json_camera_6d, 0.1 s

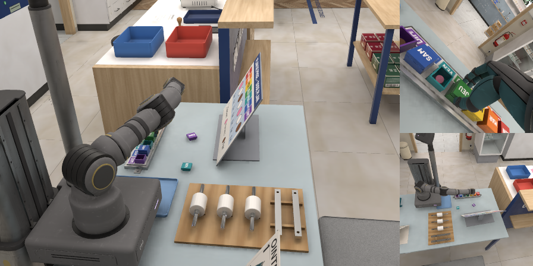R -190 5 1564, 5 86 51, -99 -3 15, 28, tips 12 19 104, 18 59 105, 3 60 105. Base. Camera 1682, -5 -86 -51
{"arm": {"position": [-0.190, 0.005, 1.564], "rotation": [-0.142, 0.512, -0.847, -0.989, -0.033, 0.146], "gripper": 0.028, "thumb": [0.012, 0.019, 0.104], "index": [0.018, 0.059, 0.105], "middle": [0.003, 0.060, 0.105]}, "base": [0.000, 0.000, 0.000]}

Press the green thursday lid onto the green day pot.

{"arm": {"position": [-0.189, 0.014, 1.569], "rotation": [-0.142, 0.512, -0.847, -0.989, -0.032, 0.146], "gripper": 0.013, "thumb": [0.016, 0.047, 0.094], "index": [0.017, 0.041, 0.099], "middle": [0.004, 0.049, 0.102]}, "base": [0.000, 0.000, 0.000]}
